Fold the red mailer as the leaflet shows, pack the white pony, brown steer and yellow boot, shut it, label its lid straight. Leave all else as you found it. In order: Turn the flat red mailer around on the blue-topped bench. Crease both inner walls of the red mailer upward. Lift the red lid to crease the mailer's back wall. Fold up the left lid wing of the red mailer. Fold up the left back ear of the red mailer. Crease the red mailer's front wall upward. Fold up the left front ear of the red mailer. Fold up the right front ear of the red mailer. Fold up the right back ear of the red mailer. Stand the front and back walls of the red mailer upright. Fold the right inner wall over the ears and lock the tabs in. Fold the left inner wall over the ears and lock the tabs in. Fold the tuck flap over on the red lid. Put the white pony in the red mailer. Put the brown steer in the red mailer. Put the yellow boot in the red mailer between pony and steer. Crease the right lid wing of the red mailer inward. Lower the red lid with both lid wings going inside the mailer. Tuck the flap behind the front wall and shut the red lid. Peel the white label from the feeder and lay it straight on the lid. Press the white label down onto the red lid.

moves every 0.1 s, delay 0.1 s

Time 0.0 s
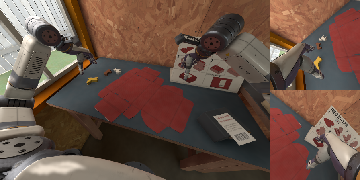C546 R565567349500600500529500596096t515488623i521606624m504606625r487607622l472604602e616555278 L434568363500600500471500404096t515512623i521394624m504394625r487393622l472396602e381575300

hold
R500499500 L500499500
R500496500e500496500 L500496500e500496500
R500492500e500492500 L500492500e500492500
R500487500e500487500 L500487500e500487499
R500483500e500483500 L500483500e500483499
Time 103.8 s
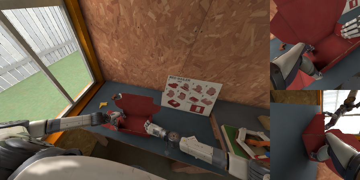C546 R529678324496568573401487507019t517529625i521564626m504562625r487563622l472565609e614607247 L473671328532593484457499410096t515508622i521395625m504396625r486394622l472396603e378592282

Rt495506499 Lm492527501r522475484
Ri500498500
Rt495507498 Lm492526502r522474484
R498500502
Rt496507498 Lm492526502
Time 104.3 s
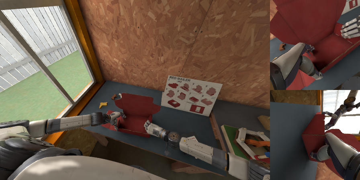C546 R529678324497568574401487507018t516530625i521564626m504562625r487563622l472565609e614607247 L473671328532593483457499410096t515508622i521395625m504395625r486394622l472396603e378592282

Ri501497499 Lm492526502
R498501501t496508498 Lt499499501
hold
Ri500498499 Lt500499500r523475484
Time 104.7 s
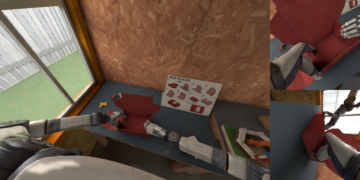C546 R529678324496568574401487507018t515529625i522562626m504562625r487563622l472565609e613607247 L473671328532593483457499410096t514509622i521395625m504395625r486394622l472396603e378592282

Rt496509497 Lm491525502
hold
Rt498506499i499500500m500496501r500495500l500494500
Rt499502499 Lm491525501
Rt500502500m500495500r500494500l501494500
Rt500504499m500499499
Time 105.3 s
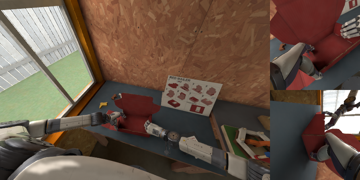C546 R529678324496568574401487507018t516528625i521563625m504560626r487559622l472560609e613607247 L473671328532593484457499410096t515508622i521395625m504394625r486393622l472396603e378592282

Rt499510498i500497499m500499499 Lm491524501
Rt500515496i500495499m500498499
Rt500517495i500494498 Lt501500500r523475483
Rm500497499 Lm491523501
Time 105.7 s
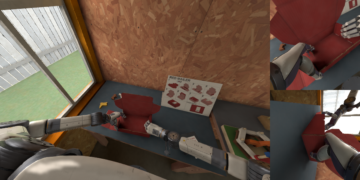C546 R529678324496567574401487506015t516530625i521561625m504559625r487556622l473558609e613607247 L473671328532593484457499410096t514508622i521395625m504395625r486393622l472396603e378592282

Rt499515496
Rm500498499
Lm490522502r523475484
hold
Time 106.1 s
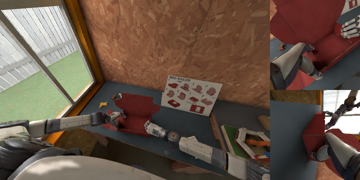C546 R529678324497568574401488507013t516531625i521560624m504558625r487556622l473558609e613607247 L473671328532593483457499410096t515509622i521395625m504395625r486393621l472396603e378592282

hold
R498499500501499501500 Lm490522502
Lr523476485
Rt499514496i500498500
hold
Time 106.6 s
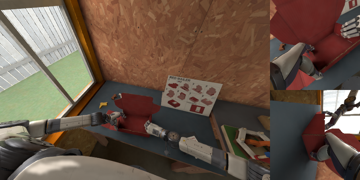C546 R529678324497568574401487507013t516531625i521559624m504558625r487556622l473558609e613607247 L473671328532593483457499410096t515509622i521395625m504394625r486393621l472396603e378592282

Lt501499500
Lm490522501
hold
Lr523477485
hold
Rt499517495i500496499m500498499
Rt500526490i499491497m500495498
Rt501531487i499489496m500494497
Rt501531486i499490496
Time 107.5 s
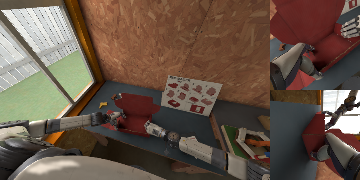C546 R529678324497568574401488507009t516532624i521557624m504556624r487556622l473558609e613607247 L473671328532593484457499410096t516508622i521395625m504394625r486393622l472396603e378592282

R498499500t502532486i500492497m500494498r500497500l500498500
R497501500 Lm489522502
R497504500
Rt501530486r501495498l500498499 Lt501501501r523478486
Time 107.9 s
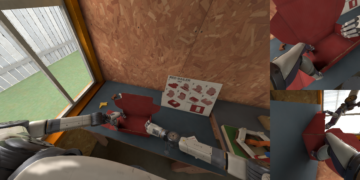C546 R529679324498568573401488508004t516534624i521554623m504554624r487555622l473557610e613607247 L473671328532593484457499410096t516508622i521395625m504393625r485393621l472396603e378592282

R499502499r501496498 Lt501499501
Lt500501501
Lt499502501
Rr500496498l501499500 Lt499503500r523480486
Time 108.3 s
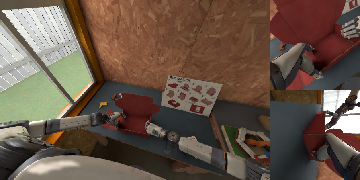C546 R529679324498568573401488508004t516534624i521554623m504554624r488554622l472556609e613607248 L473671328532593484457499410096t516509623i521395625m504393625r485391621l472396603e378592282

Lt499502500
Lr523481487
Rm501496498
Rr501496498
R499503500t501528488i499495498m500497499 Lm489522501r523482488
R499506500t500525490i500497499m500498499
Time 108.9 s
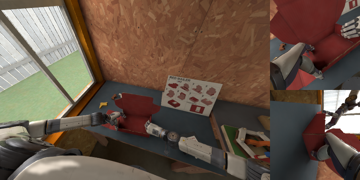C546 R529679324498568573401488508004t516534624i521554623m505554624r487554622l473556609e613607248 L473671328533593484457499410096t515513623i521395625m504393625r485391621l472396603e378592282

R499509500t500523491i500498499r501497499 Lr523483489
R499512501t500522492i500499500m500499500
R499515501t502520493i500496499m500498499 Lm490522501
R499518501i500497499 Lr523484489
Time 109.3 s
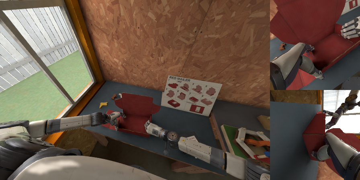C545 R529680325498569573401487509005t514534624i521554624m504554624r488554622l472556609e613608248 L473671328533593484458499409096t515513623i521395625m504394625r485391621l472396603e378593282

R499520501t503519494r500498499 Lr523484490
R500519502l500499500 Lt499498501
Lr523485490
R499519500t505518494
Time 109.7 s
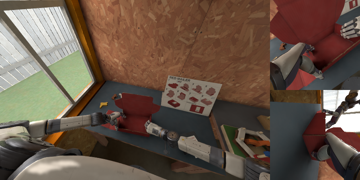C545 R530680326498570572401487510005t512534624i521554623m504554624r487554622l472556609e613608250 L473671329533593484458499409096t516513623i521395625m504394625r484391621l472396603e378593283

Rt505518494 Lr523486491
Rt505517494i500498499
Rt502508498i500499500m500499500r500499500l500499500 Lm490521501
R497521498t500499500i500501500m500501500r500501500l500501500 Lt498499500
Rt500498500i500503500m500503500r500503500l500503500 Lr523487492
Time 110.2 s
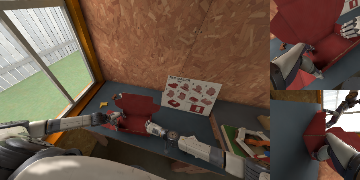C545 R530680326498570572401487510005t512533624i521553623m504554624r487554622l472556610e613608250 L473671328533593484458499409096t516512623i521395625m503394625r485391621l472396603e378593283

Rt501497500i500504500m500504500r500504500l500504500 Lm491520501
R498519498i500502500 Lt498500500
R498516498 Lr523488492
hold
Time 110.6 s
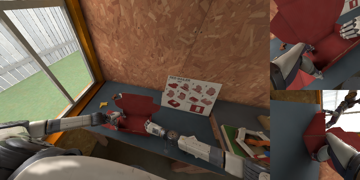C545 R529681326496570571401486509013t511529624i521557623m504557624r487558622l472559610e612608250 L473671328533593484458499409096t515512623i521395625m504394625r485392621l472396603e378593283

R499515499t501501500
Lt499499500
Rt501502500 Lm491519501r523489493
Rt501503500 Lr523490493
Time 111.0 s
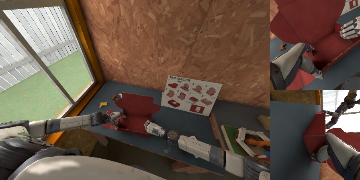C545 R529681325495571570401486508015t511528624i521557623m504558624r487559622l472560610e613607250 L473671328532593484458499409096t514512623i521395625m504395625r485391621l472396603e378593282

hold
Rt501503499 Lt501501500m491518501
Rt501503499 Lr523491493
R498515499
Rt501504499
Lm491517501r522492494
Rt504503500i500501502m500497501r500494500l501493499 Lt500499501
Rt504502500 Lm491516501
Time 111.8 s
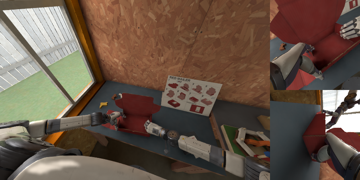C545 R529681325496571570401486508014t511528624i521557623m504558624r487559622l472560610e613607250 L473671328533593484458499409096t515513623i521395625m504395625r485391621l472396603e378593282

Ri500499502m500496501r500494500 Lt500498501r522493495
Rt502502500i500496500m500495500l500498500
Ri500494500m500495500 Lt500497501m490515501
Rt502503500i500496500m500499500r500497500l500498500 Lt500497501r522494495
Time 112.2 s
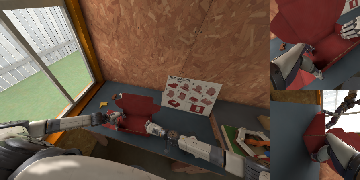C545 R529681325495571570401486508012t513528624i521556626m504554625r487552622l473553609e613607250 L473671328533593484458499409096t515514622i521395625m504395625r485391621l472396603e378592282

Rt503514497i500495498m500499499
Rt504526492i499490495m500496497l500498500 Lt500496501m490514501
Rt505533487i499487493m501494496r501495498 Lr522495496
Ri499489494r501496498
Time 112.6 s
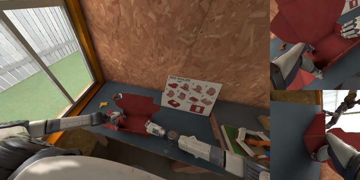C545 R529681325495571570401486508007t513529624i521551625m504551625r487551623l472553609e613607250 L473671328532593484458499409096t515513622i521395625m504395625r485391621l472396603e378592282

R498514499t505533486i499488494m500493497r502494497 Lr522496496
R498511499506498499500m500493497l500498499 Lt500495501m491513501
R498508500505498499500 Lt500496501r522497496
R498504500504498500500r501495497 Lt499497501
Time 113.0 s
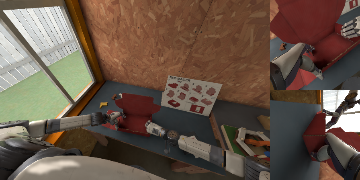C545 R530681325497571570401487509004t514531624i523549624m504550624r488550622l473553609e613607250 L473671328532593484458499409096t515514622i521395625m504395625r485391621l472396603e378592282

R498501501503498502500 Lt499498501r522498496
R498500500501496505500 Lt499500500r522498497
R497499499499495508500 Lt499501499m490511501
R497499498497494511500i496489495r500497498
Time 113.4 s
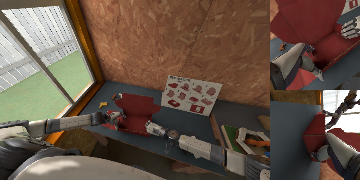C546 R529680325494572569401486507004t514530624i523549624m505549624r488550622l473552609e613606250 L472671328532593484457499410096t515515621i521395625m504396625r485392621l472396603e378592282

R497498497495493512500 Lm490510501
Lm490509501r521498497
hold
R497500500500499503500i502487494 Lm490509501
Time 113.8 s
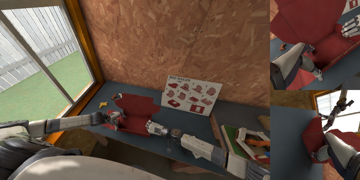C546 R529680324482574564403475501005t513530624i517549624m505550624r487551622l473554609e613608246 L472671328532593484457499410096t514518619i521395625m504395626r485392622l472396603e377592282

R497499500
Lm490508500r521499497
Lt501498501
R497501500t505529490i502490496m500496498r501498499l499498499
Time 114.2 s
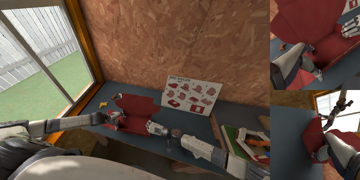C546 R529680323482574565403475501005t513529624i518549624m505550624r487551621l473554609e613608246 L472671328532593484457499410096t514518619i521395625m504395626r485392622l472396603e377592282

R497504501t504526491i502492496m500497498l498498500 Lr521500497
R497508501t504523493i501494498m500497499r500499500 Lm490507501
R498512500t503522494i500496499m500498499 Lt502498502
R499515500t504520494i500497499l500496499e490514492
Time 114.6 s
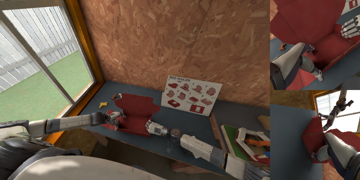C545 R528681324481573565403474501005t512529624i521549624m504550625r487551622l471554610e612609246 L472671328532593484457499410096t514519619i521395625m504395626r485392621l472396603e378592282

R499517500t505519495i499496498r501497499l502496499e489515491 Lm490507500
R500518500t505518495i499496498e489515491
R500518501e489514492
Rt506517496e490514491 Lt501498500r520499498
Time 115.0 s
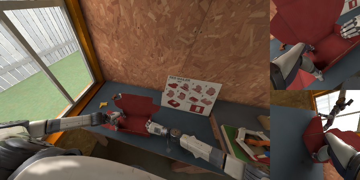C545 R528681325481574564404473502005t510529624i520549624m504550625r488551622l470554610e611610246 L473671328533593484457499410096t515518620i521395625m504393625r486393621l472396603e378592283

Lm490509500
Ri500497498 Lt500498500
Rt507519495i500496498 Lt500498501m490510500
R500513501t507520495i500495498 Lt499498501
R500508501m500497498 L502503502
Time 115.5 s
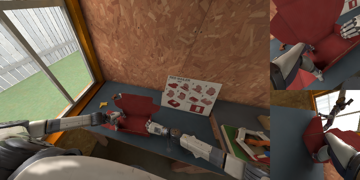C545 R528681325480575563404473502005t509529624i521550624m504550625r488551622l470554610e611610247 L473671328532593484457500410096t515519619i521395625m504392625r487394622l472396603e378592283

R500504501t507520495 L502502502m490511500
R500501501 L501501501
R500500501 L501500501
R499500501 L501499500r519497497
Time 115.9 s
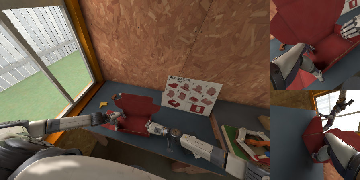C546 R528681324481575563403474502005t510530624i521550624m504550625r488551622l471554610e612609246 L473671328532593484457499410096t515519619i521395625m505393625r488394622l472396603e378592282

R499500501 L502499500
Lt499498501r519496496
R499503500
R499506500 Lm489511501
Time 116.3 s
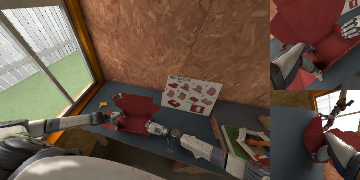C546 R528680324481575564403474501005t511529624i521550624m504550625r488551622l471554610e612609246 L473670327532593483457498410096t515519619i521395625m504393625r488395622l472396603e377592282

R499509500 Lr519495496
R499512500
R499515500 Lt499498501
R499517500 Lr519494495
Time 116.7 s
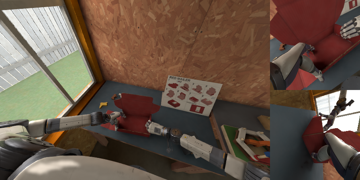C545 R528681324480574564404473501005t510530624i521550624m504550624r488551622l471554610e611610246 L473670328532593483457498410096t514519619i521395625m504393625r488395622l472396603e378592282

hold
R499516501 L501501502
Lm489513501r518492495
Lm489514500
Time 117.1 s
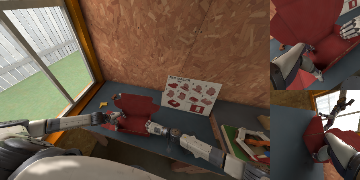C545 R528681325480575564404473501005t508530624i521550624m504551625r488552622l470555611e611610246 L473671328532593483457498410096t514519619i521395625m504392625r490397622l472396603e378592283

R500516500 Lr516488494
Lm490515500r516487494
R500517500t504510498i500497499m500498499r500498499l501498499 Lt500497501r516486494
R499518500t501500500i500499500m500499500r500499500l501500500 Lr515485494
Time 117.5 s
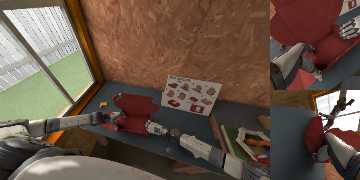C545 R528681325480575564404473501005t508530624i521550624m504551625r488552622l470555611e611610247 L473670328533593483457498410096t514519619i521395625m504391625r491398622l472396603e378592283

R499518501t500498500i500502500m500502500r500502500l500502500 Lt501498501m490516500r515484493
Rt501496500i500504500m500504500r500505500l500503500 Lr514483492
R501515501t504497500i500513501m500511500r501508499l501509500 Lm490517500r514482492
R501512501t507499500i500515501r500508499l502510499 Lr513481491
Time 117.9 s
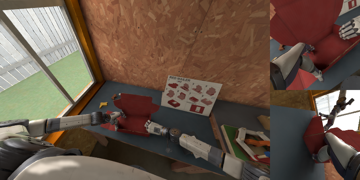C545 R527682324479576562404472502010t507526624i521550624m504552625r488554622l470557611e611611247 L473670328532593482457498410096t514518619i521395625m504391625r491398623l472396603e378592283

R501511501t508501501i500514501r500507500l502506499 Lm490518500r513480491
Ri500504501m500503501 Lr513479491
Rt506502501i500499501r500502500 Lm490519500r512478490
Rt506502500i500497500 Lr512478490
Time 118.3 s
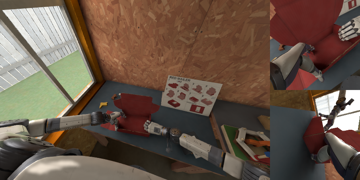C545 R527682324479576562404472501023t511525624i521565625m504562625r488562622l472566610e611610247 L473670328532593482457498410096t514518620i521395625m504391625r491398623l472396603e378592283

Rt507503500 Lm491520500r511477489
R501510501503499499500t508496500i500506500m500507500r500507500l501507500 Lm491521500r510476489
R502501501502498498500t508481500i500519500m500515500r500514500l500516500 Lr510475488
R502491501500498496500t509472499i500522500m500520500r500520500l500519500 Lt501496503m491522500r509474488
